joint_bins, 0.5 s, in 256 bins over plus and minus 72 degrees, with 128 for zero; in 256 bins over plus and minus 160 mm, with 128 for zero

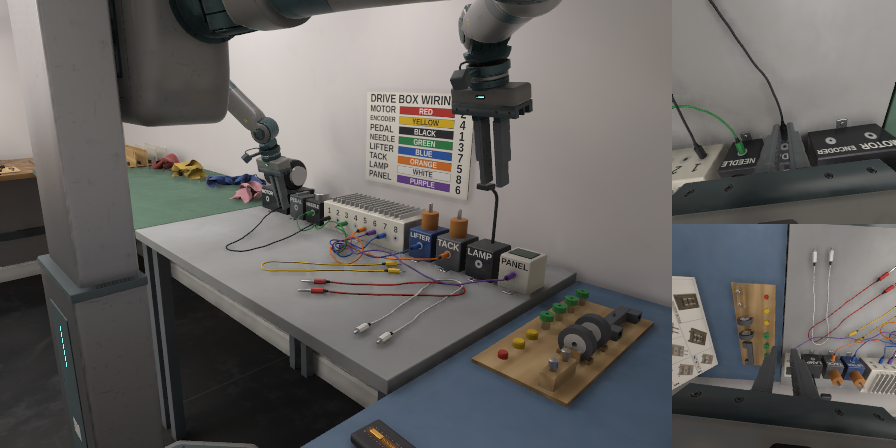R joints 106 88 -114 131 -106 74 -129, 451 -463 294, 24 -2 -97, 9 100 1, 23. L joints 86 52 -131 97 -118 38 -117, 595 396 58, 24 0 -97, 0 100 -1, 13. Torso joints 872. Base. Camera -338 -924 460, 64 72 -28, 75 -66 0

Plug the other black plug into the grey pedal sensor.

128 128 128 128 127 127 128 45 122 129 136 125 128 130 124 0 130 128 128 128
